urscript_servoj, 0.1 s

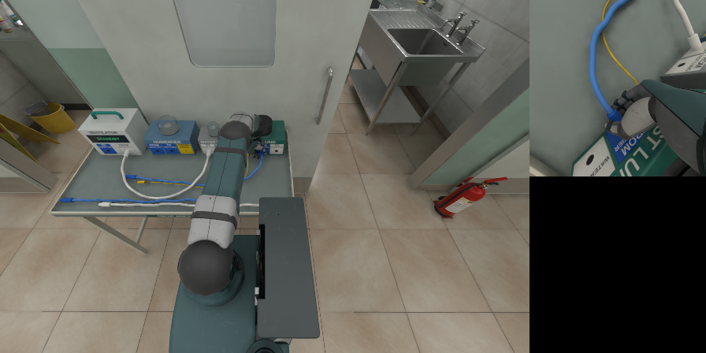R joints 96 77 52 44 -104, -45 -655 44, -61 -18 -77, 78 4 -62, 20, tips 19 32 123, 24 66 126, 6 67 127. Torso joints 763. Base. Head -90 54. Camera -60 100 885, 0 -58 -81, -100 0 0
servoj([1.6748, 1.3355, 0.9062, 0.7766, -1.8168])
rq_move(202)
set_thumb([0.019, 0.032, 0.123])
set_index([0.024, 0.066, 0.126])
set_middle([0.006, 0.067, 0.127])
set_torso([0.763])
set_base([0.000, 0.000, 0.0000])
set_head([-1.5696, 0.9488])

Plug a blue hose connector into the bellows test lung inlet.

servoj([1.6665, 1.3024, 0.9503, 0.7656, -1.8172])
rq_move(160)
set_thumb([0.016, 0.023, 0.124])
set_index([0.024, 0.074, 0.125])
set_middle([0.006, 0.075, 0.125])
set_head([-1.5671, 0.9489])
